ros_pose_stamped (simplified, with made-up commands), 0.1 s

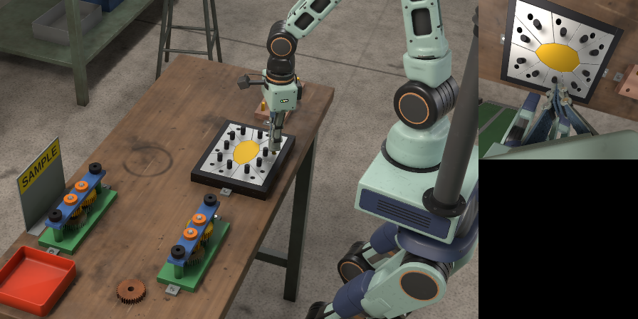R 345 70 61, 0 0 -100, 67 -75 0, 0. Base. Camera -248 1374 1126, 37 -70 -62, -87 -49 3
pose: {position: {x: 0.3454, y: 0.0699, z: 0.0609}, orientation: {x: -0.934, y: -0.356, z: 0.000, w: 0.002}}
gripper: {position: 0.0000}
base: {forward: 0.0000, left: 0.0000, turn_left: 0.000}

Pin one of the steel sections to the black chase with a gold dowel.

pose: {position: {x: 0.3453, y: 0.0699, z: 0.0619}, orientation: {x: -0.934, y: -0.357, z: 0.000, w: 0.002}}
gripper: {position: 0.0150}
base: {forward: -0.0003, left: 0.0002, turn_left: 0.000}
